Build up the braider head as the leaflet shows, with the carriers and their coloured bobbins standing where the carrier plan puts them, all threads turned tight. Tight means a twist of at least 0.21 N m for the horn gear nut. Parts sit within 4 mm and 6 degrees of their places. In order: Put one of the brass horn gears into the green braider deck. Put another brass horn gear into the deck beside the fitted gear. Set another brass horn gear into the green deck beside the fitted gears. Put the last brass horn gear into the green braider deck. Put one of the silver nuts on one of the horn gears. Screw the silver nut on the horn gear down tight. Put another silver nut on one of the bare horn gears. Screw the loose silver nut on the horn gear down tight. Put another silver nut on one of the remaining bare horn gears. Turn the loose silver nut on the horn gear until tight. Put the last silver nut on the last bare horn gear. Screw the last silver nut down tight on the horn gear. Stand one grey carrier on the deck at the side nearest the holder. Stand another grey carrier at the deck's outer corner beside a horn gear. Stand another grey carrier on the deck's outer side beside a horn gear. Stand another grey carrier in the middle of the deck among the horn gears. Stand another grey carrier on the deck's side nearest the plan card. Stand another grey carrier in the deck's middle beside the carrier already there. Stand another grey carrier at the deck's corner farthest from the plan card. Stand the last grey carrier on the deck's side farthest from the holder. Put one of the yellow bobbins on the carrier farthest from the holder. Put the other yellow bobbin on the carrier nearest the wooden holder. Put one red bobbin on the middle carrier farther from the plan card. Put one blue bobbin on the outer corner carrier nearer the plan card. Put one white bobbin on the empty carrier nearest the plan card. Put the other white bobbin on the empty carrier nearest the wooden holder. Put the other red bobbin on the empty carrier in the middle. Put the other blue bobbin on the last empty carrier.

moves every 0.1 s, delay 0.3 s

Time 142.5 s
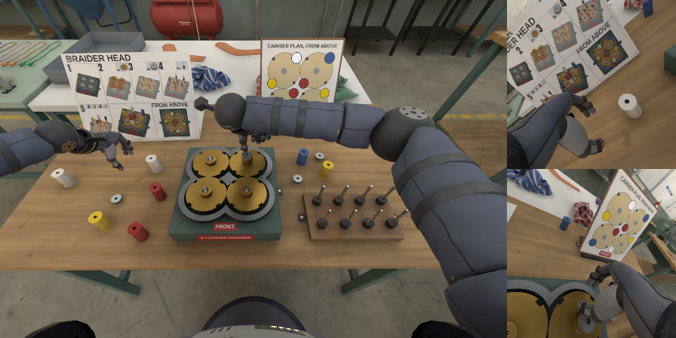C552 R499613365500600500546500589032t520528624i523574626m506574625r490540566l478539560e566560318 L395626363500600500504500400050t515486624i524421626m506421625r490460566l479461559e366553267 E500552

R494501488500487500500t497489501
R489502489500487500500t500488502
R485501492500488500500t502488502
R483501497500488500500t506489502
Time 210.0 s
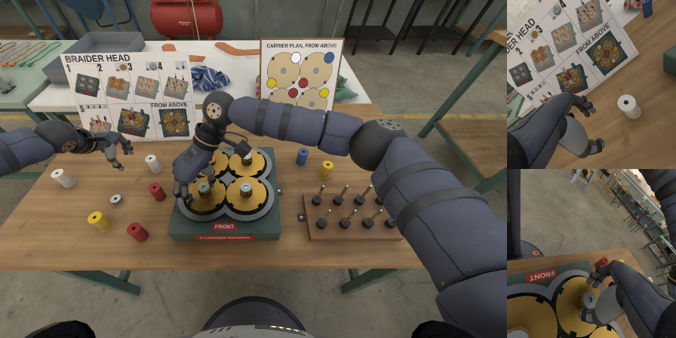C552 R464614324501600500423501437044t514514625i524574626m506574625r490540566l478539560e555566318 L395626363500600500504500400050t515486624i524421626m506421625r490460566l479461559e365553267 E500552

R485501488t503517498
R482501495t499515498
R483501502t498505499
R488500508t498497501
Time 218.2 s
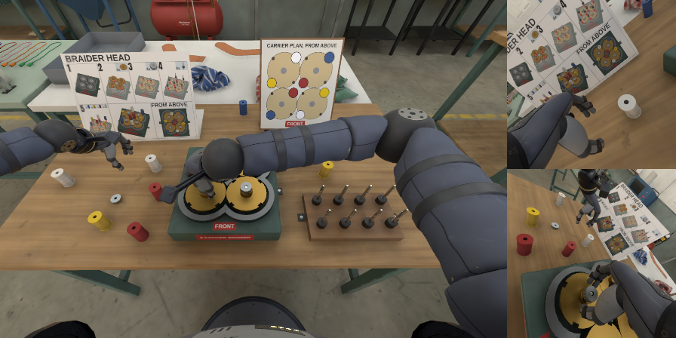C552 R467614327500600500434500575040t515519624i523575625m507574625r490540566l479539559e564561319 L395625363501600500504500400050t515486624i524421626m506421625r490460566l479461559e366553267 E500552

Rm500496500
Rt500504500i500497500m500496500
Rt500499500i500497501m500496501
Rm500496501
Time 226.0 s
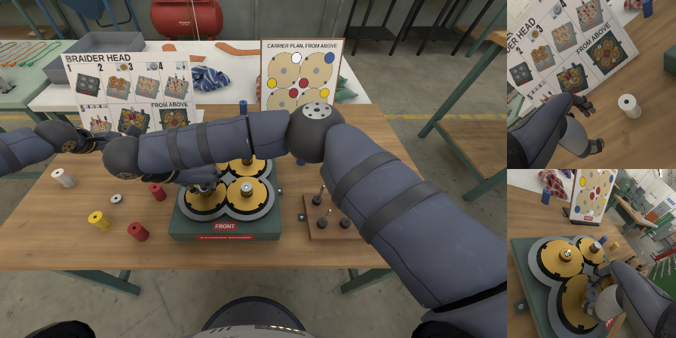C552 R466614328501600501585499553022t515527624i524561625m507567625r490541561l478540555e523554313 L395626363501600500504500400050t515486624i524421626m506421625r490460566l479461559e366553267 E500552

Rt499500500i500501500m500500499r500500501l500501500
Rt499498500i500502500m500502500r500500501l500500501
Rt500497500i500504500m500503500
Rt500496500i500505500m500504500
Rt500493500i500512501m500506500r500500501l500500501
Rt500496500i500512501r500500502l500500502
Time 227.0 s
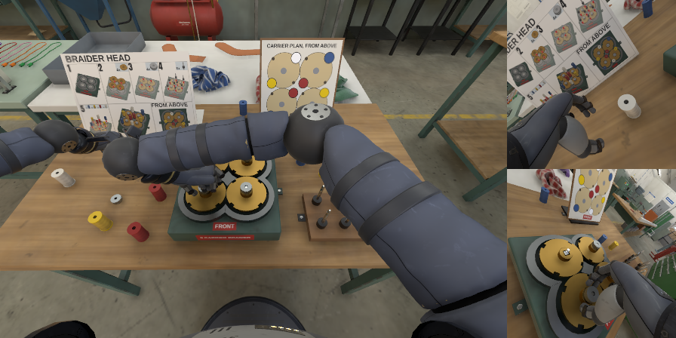C552 R466614327501600500585499553037t516520624i524572625m507574625r490541563l478540557e523555313 L395626363500600500504500400050t515486624i524421626m506421625r490460566l479461559e366553267 E500552

R501500498i500499500l501500501
R501500498500488500500
R501500499499470500500e517498507
R501499500499460500500e528499510
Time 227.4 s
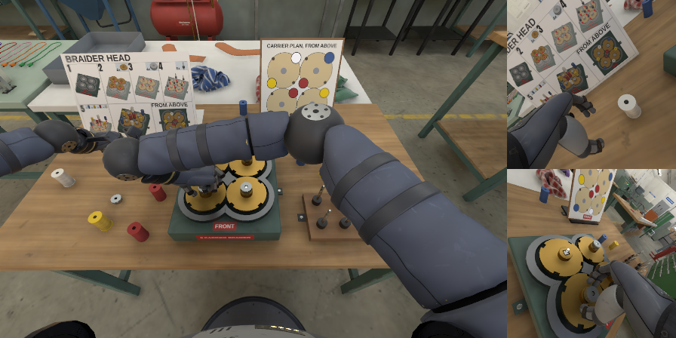C552 R466614327500600500585499553040t515519624i524575625m507575625r490541566l478540559e523555313 L395626363500600500504500400050t515486624i524421626m506421625r490460566l479461559e366553267 E500552

R501499500500457501500e532504510
R501500500500456501500e537512509
R500500500500457500500e538520506
R500500500500457500500e540520504
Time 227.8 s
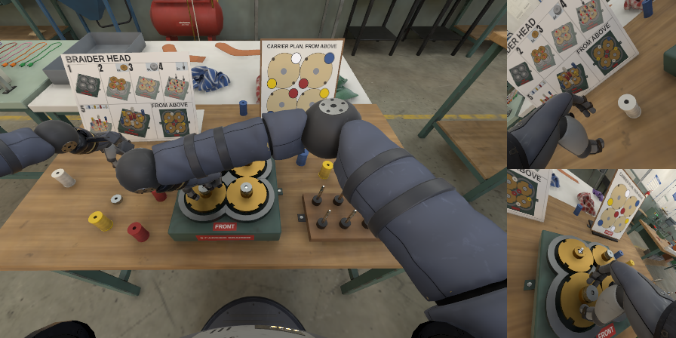C552 R466614327500600499553500585040t515519624i524574625m507575625r490540566l479540559e530554316 L395626363501600500504500400050t515486624i524421626m506421625r490460566l479461559e366553267 E500552

R501500500500456500500
R501501500500456500500
R501500500500457501500
R501500500500468501500
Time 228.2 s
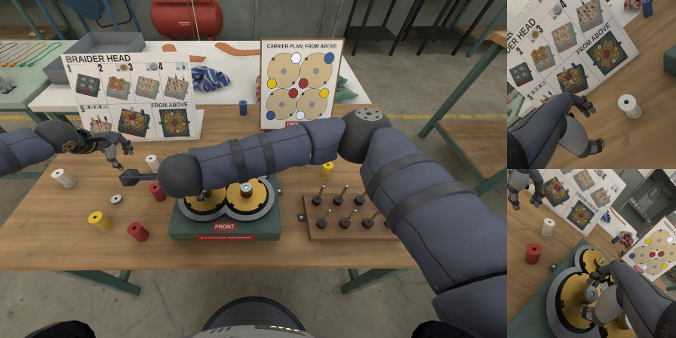C552 R466614327501600500480501598040t515519624i524574625m507575625r490540566l479540559e551561319 L395626363500600500504500400050t515486624i524421626m506421625r490460566l479461559e366553267 E500552

R500499500500486501500
R499500500
hold
hold
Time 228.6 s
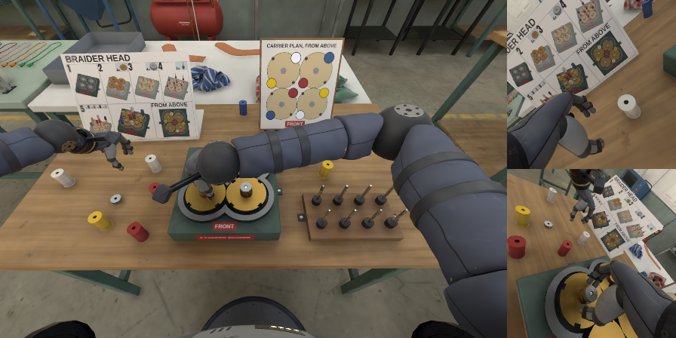C552 R466614327500600501439500580040t515519624i524574625m507575625r490540566l479540559e561559319 L395625363500600500504500400050t515486624i524421626m506421625r490460566l479461559e365553267 E500552

hold
Rt500504500i500496500m500495500
hold
Ri500496500
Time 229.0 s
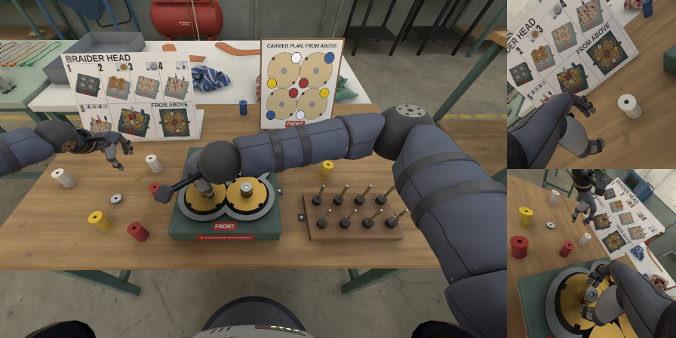C552 R466614327500600500439500579040t515519624i524574625m507575625r490540566l479540559e562560319 L395626363501600500504500400050t515486624i524421626m506421625r490460566l479461559e366553267 E500552

Rt500503500i500496500m500495500
Rt500503500i500496500m500495500
Ri500496500
Rt500498500i500496500m499500500
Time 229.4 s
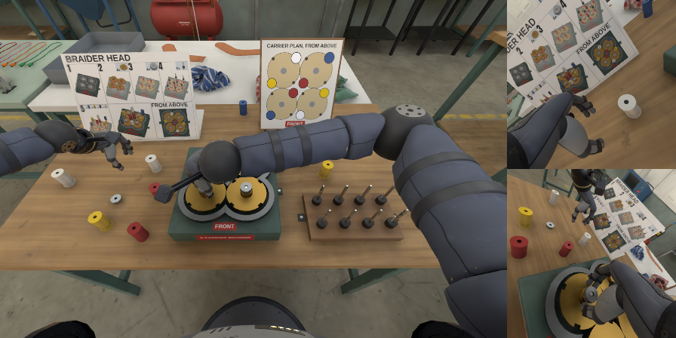C552 R466614327500600500439500579032t515523624i524570625m507570625r490540566l479540559e562560319 L395626363500600500504500400050t515486624i524421626m506421625r490460566l479461559e366553267 E500552

Ri500496500
Ri500496500
Rt501507499i499498499m500496499r500500499
Rt501515497i499495498m500493497r500500497l500500498
Rt502519496i499493498m500491497
R501500499500504500500t501510498i499495499m500495498r500500497l500500497
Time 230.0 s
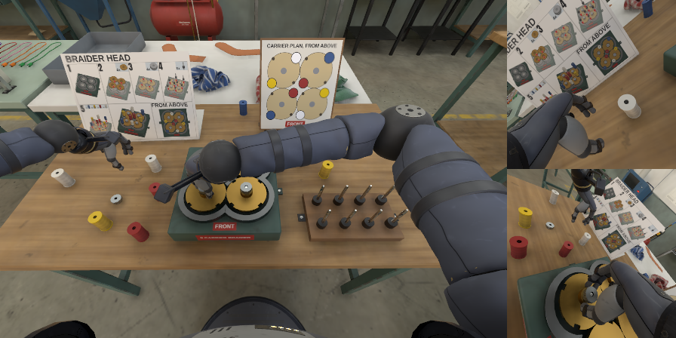C552 R466614327500600500439500580029t515522624i524565626m506568625r490540566l479540559e562560319 L395626363500600500504500400050t515486624i524421626m506421625r490460566l479461559e366553267 E500552

R500501500500520499500t500504500i500497500m500497500r500500497
R498502500499536499500i499497499l500500498e466506500
R498502500500543500500r499501498
R499501500500544500500t505505499i499499499e459508496
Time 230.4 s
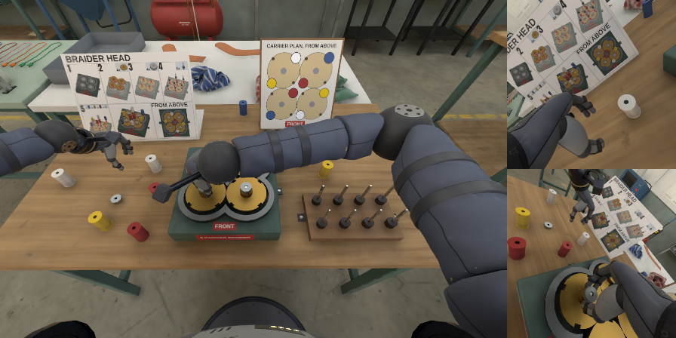C552 R466614327500600500450500587023t514526624i524564625m506565624r490540563l479540556e559560319 L395625363500600500504500400050t515486624i524421626m506421625r490460566l479461559e365553267 E500552

R500502500500545499500i500501500r500501500
R501502500500545499500m500496499r500500501e459510491
R500502499500545500500e461501491
R500502500500544500500t502506499i500498500e464483493
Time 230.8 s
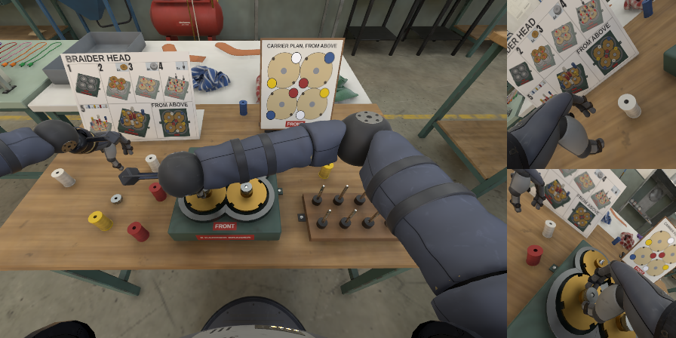C552 R466613327499600500505500600023t514526624i523562624m506566625r490541561l478540555e547562319 L395626363500600500504500400050t515486624i524421626m506421625r490460566l479461559e366553267 E500552

R501502499500544499500t500504499i500499500e466472493
R501501499500540499500e471474492
R500501499500524500500m499494498
R500501499499509500500t503503500l501500501e495495498
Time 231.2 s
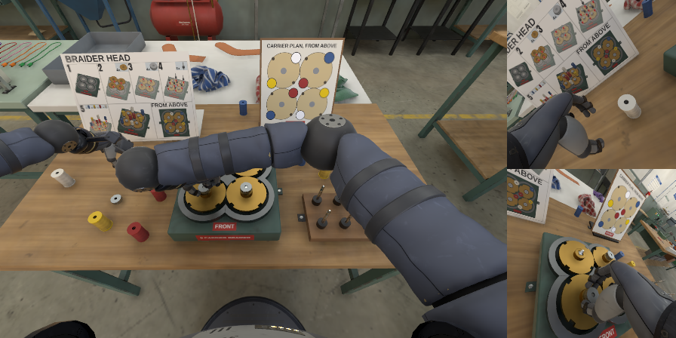C552 R466614327500600500565500576023t515527624i524563625m507567625r490541562l478540555e531561315 L395626363500600500504500400050t515486624i524421626m506421625r490460566l479461559e366553267 E500552

Rt503505500i499499500
Rt503506499r500500499l501500500
Rt502505499m500496499r500500499l500500499
Rt500501500i500499500m500499500
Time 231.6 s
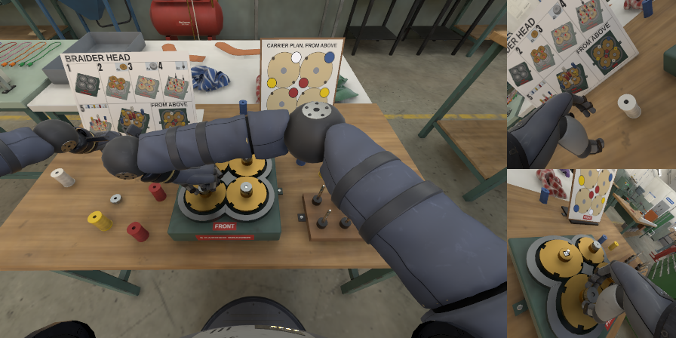C552 R466613327501600500585499552024t514526624i524563625m506567625r490541562l479540556e523554313 L395625363500600500504500400050t515486624i524421626m506421625r490460566l479461559e366553267 E500552

Rt499499500i501500500m500501501r500500501l500500501
Rt499497500i500502500m500503501r500500501l500500501
Rt499496499i500503499m500505500
Rt500495500i500506500m500506500
Ri500509500m500507500r500500502l500500501
Rm500504500l500500502
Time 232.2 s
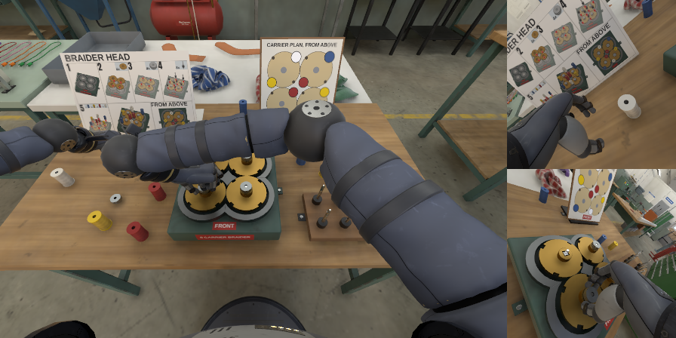C552 R466613327501600500585499552027t514524624i524565625m506568625r490541562l478540556e523553313 L395625363500600500504500400050t515486624i524421626m506421625r490460566l479461559e365553267 E500552

Rr500500502
Ri500501500r500500502l500500502
Rl501500501
R501500499t501500500l501500501
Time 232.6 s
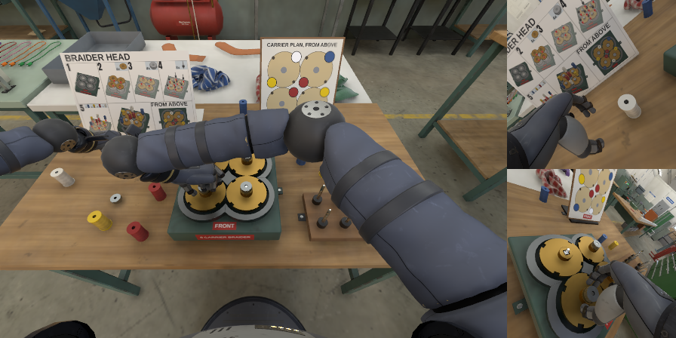C552 R466613327500600500585500552039t514520624i524573625m506575625r490541563l478540557e523553313 L395625363500600500504500400050t515486624i524421626m506421625r490460566l479461559e366553267 E500552

R501500498500495500500r500499501
R501500499500478500500
R501500500500462500500e524497509
R502500500500456500500e532509510
R501500500500455501500e536517509
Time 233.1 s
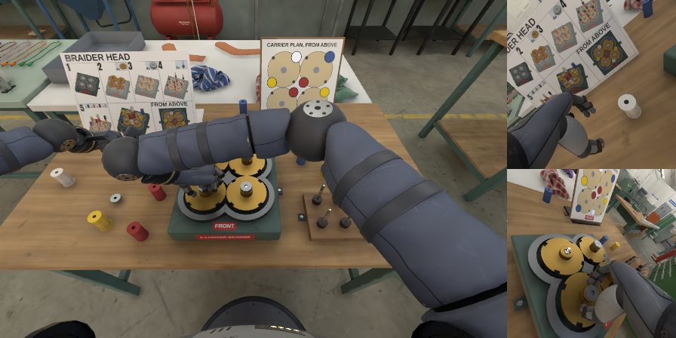C552 R466613327500600500581500559040t515520624i524574625m506575625r490540566l479539559e523553313 L395625363501600500504500400050t515486624i524421626m506421625r490460566l479461559e366553267 E500552

R500500500500454501500e542519508
R500500500500454500500e542521505
R500500500500454500500
R501500499500454500500
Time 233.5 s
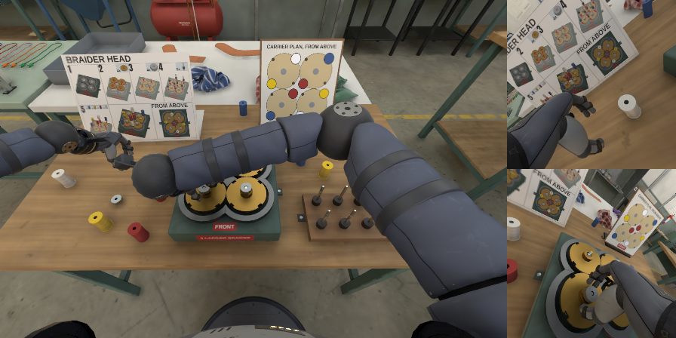C552 R466614327500600500527500596040t515520624i524574625m506575625r490540566l479540559e536557317 L395626363500600500504500400050t515486624i524421626m506421625r490460566l479461559e365553267 E500552

R501500500500454500500
R501500500499454500500
R501500500499454500500e531491498
R500500501499459501500
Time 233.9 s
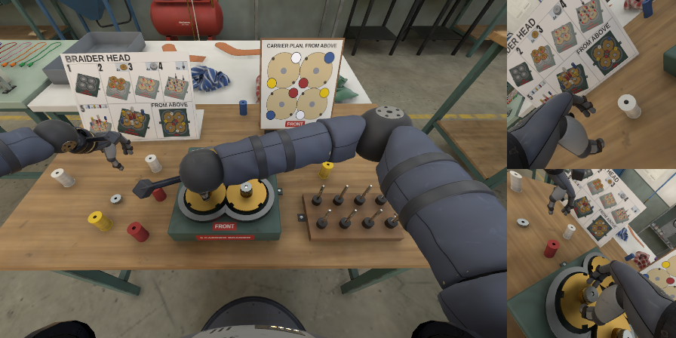C552 R466614326501600500458500591040t515520624i524574625m506575625r490540566l479540559e554560319 L395625363501600500504500400050t515486624i524421626m506421625r490460566l479461559e366553267 E500552

R500500501499476502500
R500500501
hold
R500500500500500500500
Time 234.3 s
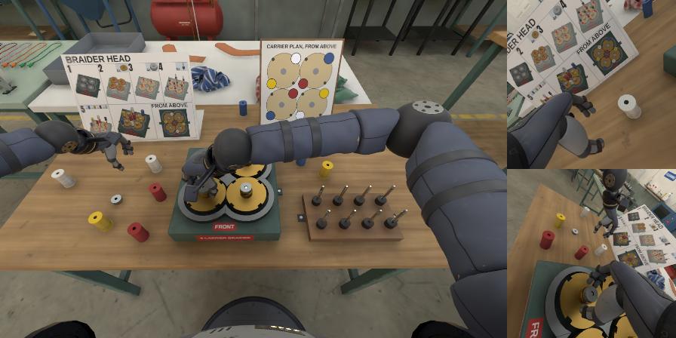C552 R466614327501600501412500548040t515520624i524574625m506575625r490540566l479540559e567558319 L395626363500600500504500400050t515486624i524421626m506421625r490460566l479461559e365553267 E500552

hold
Rt500505500i500496500m500495500
hold
hold
Rt500504500i500496500m500495500
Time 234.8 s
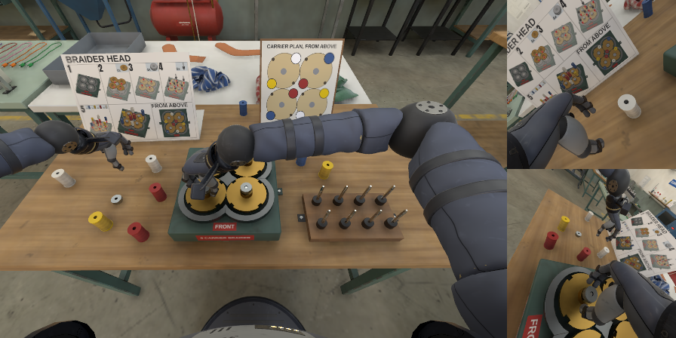C552 R466614327500600500411500546040t515520624i524574625m506575625r490540566l479540559e569558318 L395626363500600500504500400050t515486624i524421626m506421625r490460566l479461559e366553267 E500552

Rt500499500m500495500
Ri500496500
Ri500496500m501500500
Rm500501500
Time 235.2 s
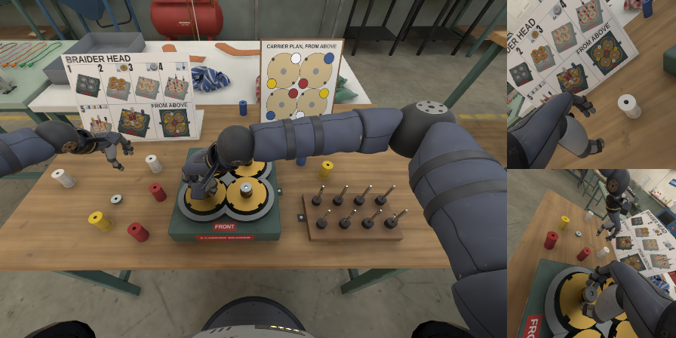C552 R467614327500600500411500546030t515524624i524569625m506568625r490540566l479540559e569557318 L395626363500600500504500400050t515486624i524421626m506421625r490460566l479461559e366553267 E500552

Ri500496500
Rt500505499i499499500m500497499
Rt501512498i499496499m500494498r500501498l500500498
Rt501511498r500500497
R500500499500505500500t501510498i499495498l501500497
R499501499500521499500t500505499i500498499m500498499r500500497e490500502
R499501498500538499500r500500497l500500498
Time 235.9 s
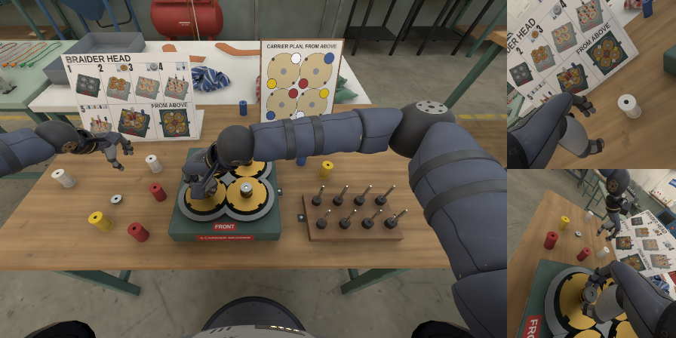C552 R466614327500600500411500546025t515525624i523565625m506566625r490540565l479540558e569557318 L395626363500600500504500400050t515486624i524421626m506421625r490460566l479461559e366553267 E500552

R499501499500545500500r500501498
R499502500500547500500t503504499i499498500m500495499
R500501502500547500500e459508499
R500501501500547500500m499494499
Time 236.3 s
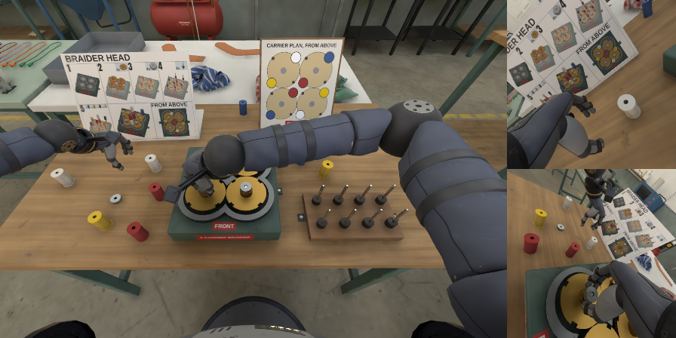C552 R466613326500600500435500576024t514526624i524564624m507567625r490540561l479540555e564557319 L395625363500600500504500400050t515486624i524421626m506421625r490460566l479461559e365553267 E500552

R500502501500547499500
R500502500500547499500m499496499r500500501l500500501e457512491
R501503499499547499500t501506500m500497500e459501491
R501503500499547499500e461485492
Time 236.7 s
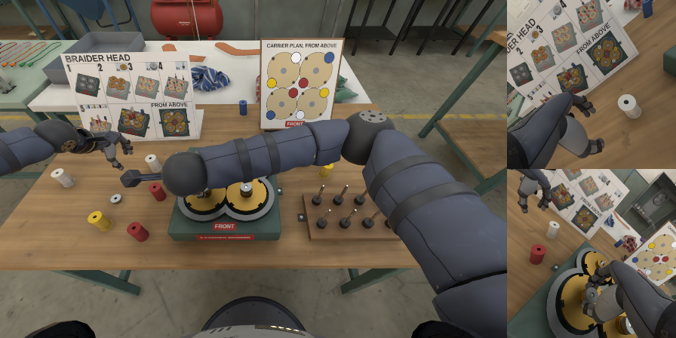C552 R466613327499600500500500600023t515526623i523563625m507566625r490541561l479540555e548562319 L395625363500600500504500400050t515486624i524421626m506421625r490460566l479461559e365553267 E500552

R501502499500547499500t500504500m500496499e463471492
R501502499500542499500m499495499e471473492
R501502499499525500500t502504499e483485495
R500502499499509500500
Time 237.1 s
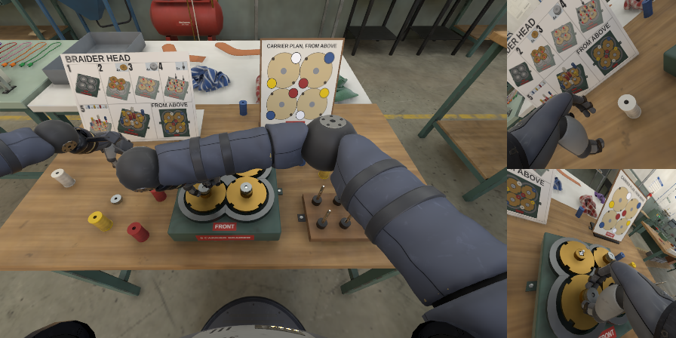C552 R466614327500600500565500576023t514527624i523563625m507567625r490541562l478540556e531562315 L395626363500600500504500400050t515486624i524421626m506421625r490460566l479461559e366553267 E500552

Rt504505499m500493499
Rt504507498m500493498r500500499l501500499
Rt502505499i500499500m500495499
Rt500502500m499499500r500501500l500501500
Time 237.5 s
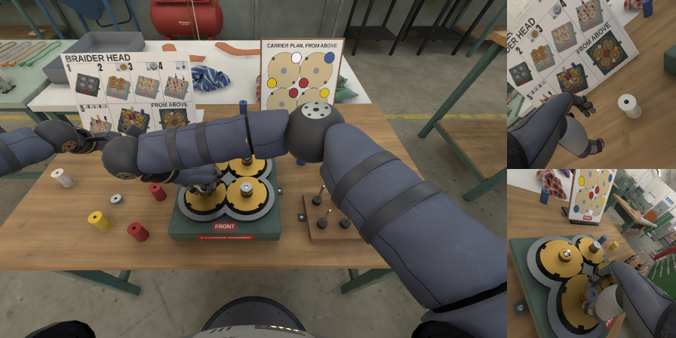C552 R466613327501600501585499553023t513526624i523563625m506567625r490541562l478540556e523554313 L395626363501600500504500400050t515486624i524421626m506421625r490460566l479461559e366553267 E500552

Rt499499500i500501500m499501500r500500501l499500501
Rt500498500i500502500m500503500
Rt500496500i500504500m500504500
Rt500495500i500506500m500505500
Rt501495500i500509500m500506500r500500502l501500501
Ri500509500m500504500l501500502
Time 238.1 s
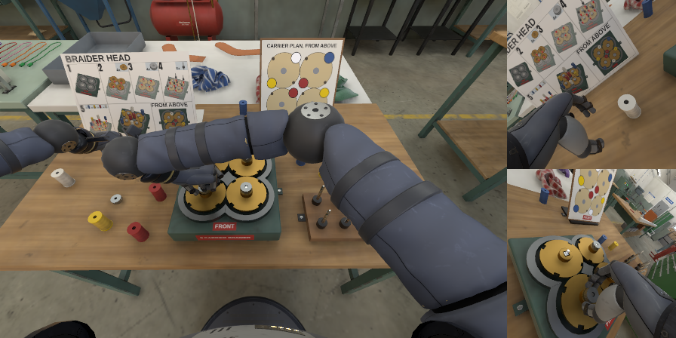C552 R466614327501600501585499552028t513524624i523565625m506570625r491541562l478540556e522554313 L395626363500600500504500400050t515486624i524421626m506421625r490460566l479461559e366553267 E500552

Ri500505501m500501500
Rr500500502l500500502
R501500500t501500500
R502500499i500499500
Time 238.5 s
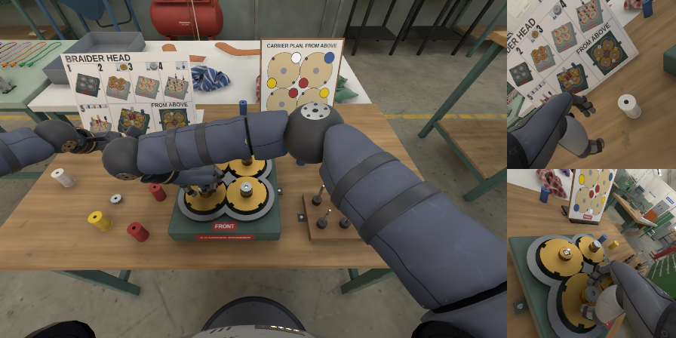C552 R466614327500600500585500553040t514519624i524575625m506575625r491541564l479540558e522554313 L395626363500600500504500400050t515486624i524421626m506421625r490460566l479461559e366553267 E500552

R502500498500495500500
R501500499500475500500e515498506
R500500500500456500500e528501510
R501500500499448500500e539505512
R501500499499447500500e544518510
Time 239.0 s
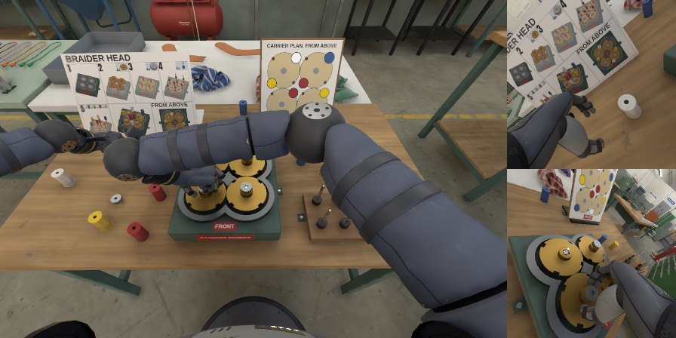C552 R467614327500600500583500555040t515519624i523574626m506574625r491541565l478540559e523554313 L395626363501600500504500400050t515486624i524421626m506421625r490460566l479461559e366553267 E500552

R501500499500447501500e549525507
R500499500501452501500e545516504
R501499500501472500500
R500500500500491500500
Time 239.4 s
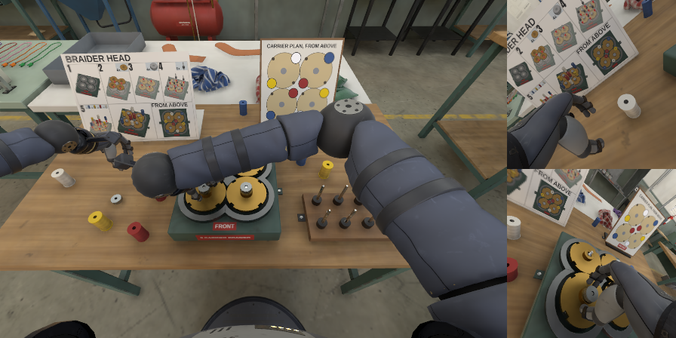C552 R466614327501600499525501597040t515519624i524574626m506574625r491541565l478540559e539557318 L395626363500600500504500400050t515486624i524421626m506421625r490460566l479461559e365553267 E500552

R499500500
hold
Rt500504501i500494500m500495500
R501500500
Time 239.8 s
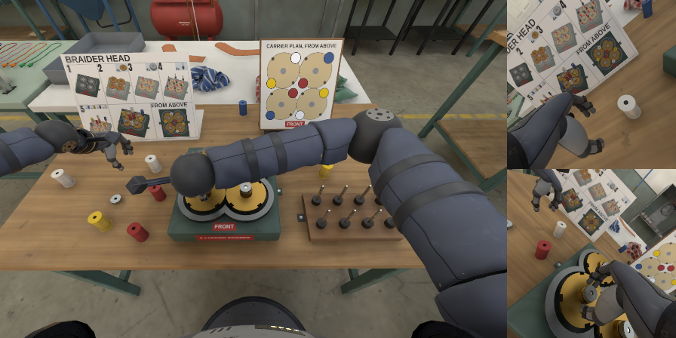C552 R466614327500600500479500598039t515519624i524574626m506574625r491541565l478540559e550561319 L395626363500600500504500400050t515486624i524421626m506421625r490460566l479461559e365553267 E500552

Rt500504500i500494500m500495500
Rt500506500i500494500m500495500
Rt500506500i500494500m500495500
Rt500500499i500499500m500498500
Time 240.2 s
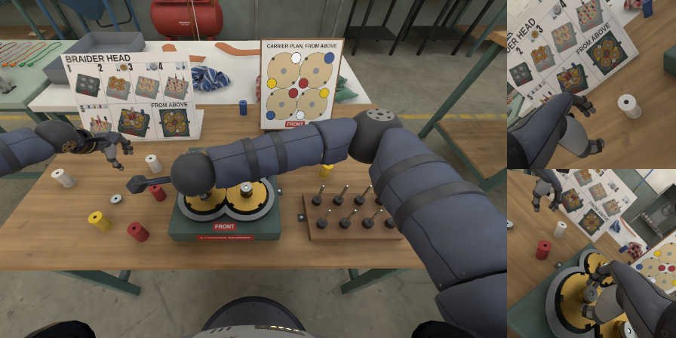C552 R466614327500600500480500598033t515522625i524570626m506570625r491541565l478540559e551561319 L395626363500600500504500400050t515486624i524421626m506421625r490460566l479461559e365553267 E500552

Rt501509497i499496498m500496498
Rt502518495i499492497m500493497r499500497l501500498
R500500500500503500500t502523493i499488496m500490495
R500500500500517500500t501515496i499492498m500493497l501501497
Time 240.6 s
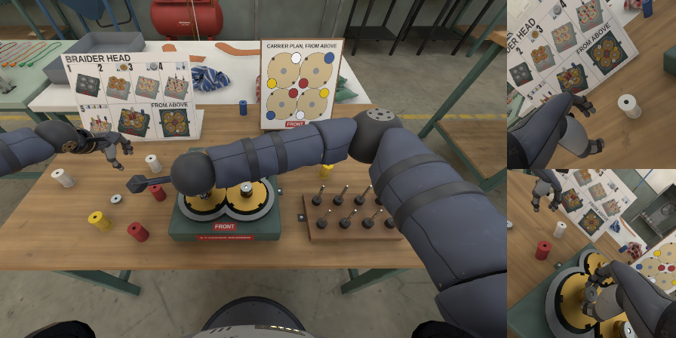C552 R467614327500600500480500598027t515524625i524566626m506567626r491541565l478540559e551561319 L395626363500600500504500400050t515486624i524421626m506421625r490460566l479461559e366553267 E500552

R499502500500530500500t500509498i499496499m500496499r500500497
R499502500500536500500t502510498m499495499l500500498
R500502500500534500500t505511497m499494498r500500497l500500498e470509493
R501502500499520500500t507514497i499496499m499491498r500501498l500500498
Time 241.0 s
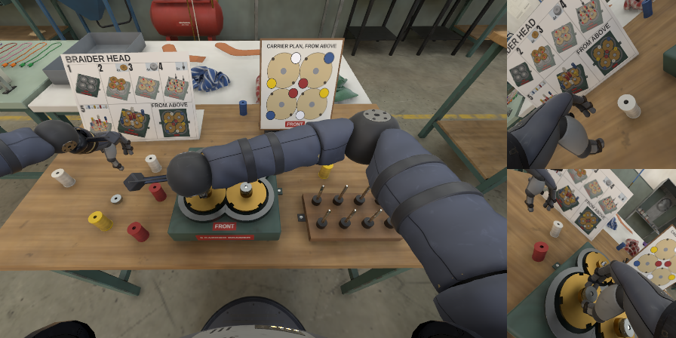C552 R466614327500600500491500600021t514528624i524563624m507566624r490540563l479540557e548562319 L395626363500600500504500400050t515486624i524421626m506421625r490460566l479461559e365553267 E500552

R501502500499507499500
Rt508515496i499495499m499489497r500501498l500501498
Rt507517496i499494499r500501498
Rt507518495i499493498m499489496
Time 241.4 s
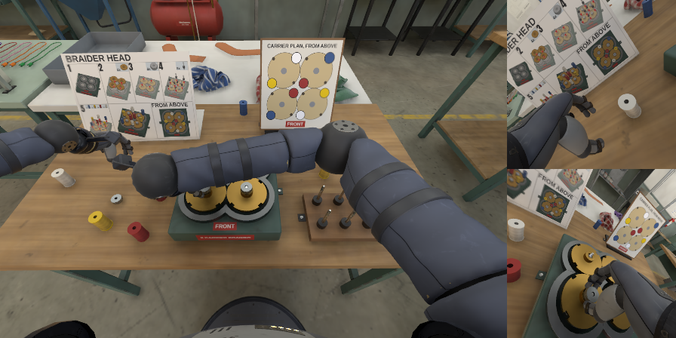C552 R466613327500600500533500594021t511528623i524562624m506567625r490541560l478540554e537566316 L395626363501600500504500400050t515486624i524421626m506421625r490460566l479461559e366553267 E500552

R501502500499502500500t507519494m500488496r500501499
R501502500499508501500t508520494i498493498r500501499l501500499e494497499
R500502500500514501500e491493499
R500502500500516500500
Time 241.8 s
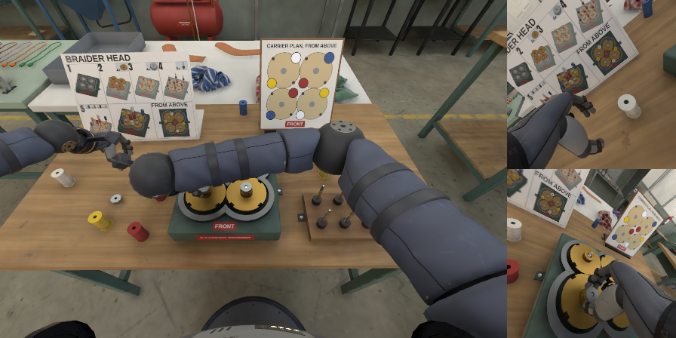C552 R466613327501600500534499594021t512528624i524562625m506567625r490542558l478541553e536566316 L395626363500600500504500400050t515486624i524421626m506421625r490460566l479461559e366553267 E500552

R501503500499517500500t509521493r500501499l500501499e486495497
R501503500499517500500e487488498
R501503500499517500500e487486498
R501503500499518500500e487489497
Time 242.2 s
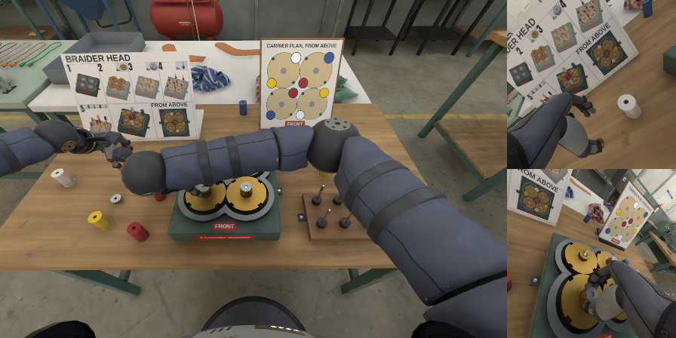C552 R466613327500600501552499585021t512528624i523562625m507567625r490543557l479541552e531563315 L395625363500600500504500400050t515486624i524421626m506421625r490460566l479461559e366553267 E500552

R500502500499518501500e489489497
R501502500499517501500e488490497
R501502500499516500500t510521493i498492497m499486495e491491497
R501502500499510500500
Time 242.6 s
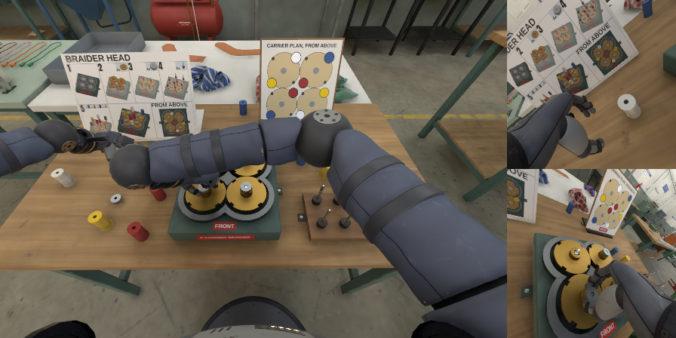C552 R466613327501600501570499572021t513528624i523562625m507567625r490543556l478542551e527558315 L395625363500600500504500400050t515486624i524421626m506421625r490460566l479461559e366553267 E500552

hold
Rt512521493m499487496
R500502499500501501500
hold
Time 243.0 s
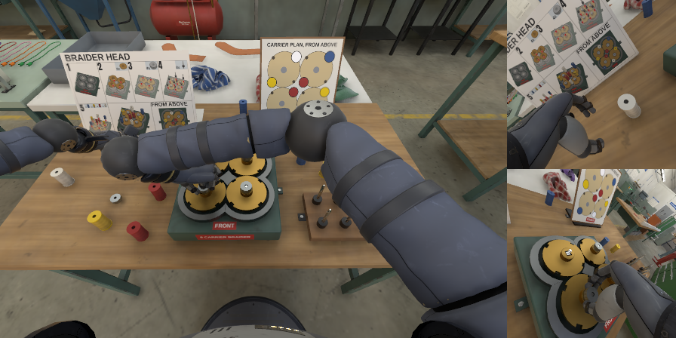C552 R466612327501600500583499556021t512528624i524562625m506567625r490543556l478542551e523553314 L395625363500600500504500400050t515486624i524421626m506421625r490460566l479461559e366553267 E500552

hold
Rt510515496i499495498m500491497
Rt503504499i500498499m500497499
Rt500499500i500501500m500501500
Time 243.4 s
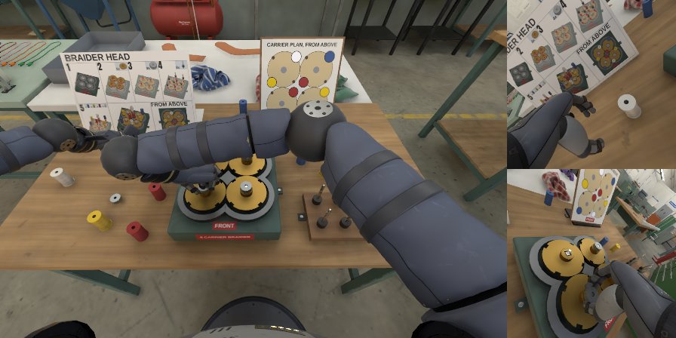C552 R466613327501600501583499556022t511528624i524562624m506567624r490543556l478542551e523553313 L395625363500600500504500400050t515486624i524421626m506421625r490460566l479461559e365553267 E500552

Rt500498500i500502500m500502500
Rt501497500i499504500m500503500
Rt501495500i499506500m500504500
Rt502489501i500514501m500512501r500500503l500500503
Rt502491501i500515501m500510501r500498506l501498505
Rt502494500i500510500m500504500r500496505l501497506
Rt502499500i500502500m500499500r500498505l500499503
